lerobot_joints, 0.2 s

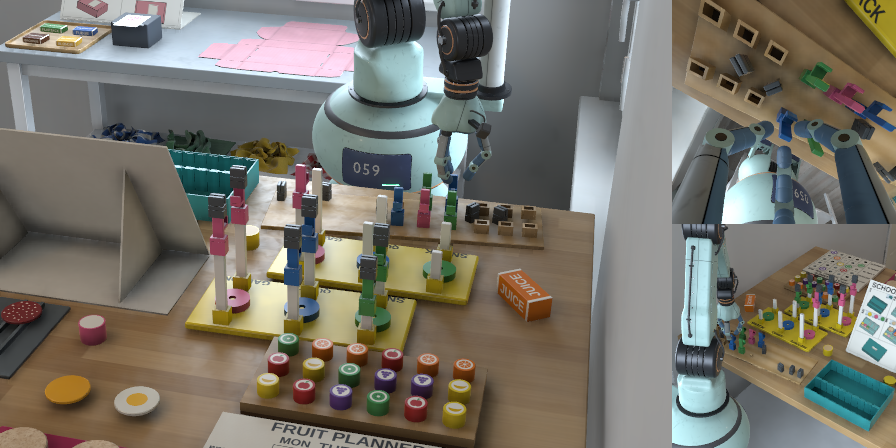R joints -32 12 133 -7 29 123, 283 183 86, 0 0 -100, 8 -100 0, 28, tips 0 -22 146, 19 11 146, -19 11 147. Torso joints 291. Base. Camera 1990 338 862, -87 -19 -46, -22 98 1
{"j1.pos": -31.7, "j2.pos": 12.4, "j3.pos": 132.7, "j4.pos": -7.2, "j5.pos": 29.2, "j6.pos": 123.2, "grip.pos": 20, "thumb_x.pos": 0.0, "thumb_y.pos": -22.1, "thumb_z.pos": 146.4, "index_x.pos": 18.7, "index_y.pos": 11.1, "index_z.pos": 146.4, "middle_x.pos": -18.9, "middle_y.pos": 11.3, "middle_z.pos": 146.8, "t1.pos": 290.5, "forward.pos": 0.0, "left.pos": 0.0, "turn_left.pos": 0.0}

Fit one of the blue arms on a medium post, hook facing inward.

{"j1.pos": -31.6, "j2.pos": 13.6, "j3.pos": 133.0, "j4.pos": -7.6, "j5.pos": 27.6, "j6.pos": 123.6, "grip.pos": 20, "thumb_x.pos": 0.0, "thumb_y.pos": -22.4, "thumb_z.pos": 146.0, "index_x.pos": 18.7, "index_y.pos": 11.0, "index_z.pos": 146.4, "middle_x.pos": -18.9, "middle_y.pos": 11.4, "middle_z.pos": 146.6, "t1.pos": 290.5, "forward.pos": -0.1, "left.pos": 0.1, "turn_left.pos": 0.0}
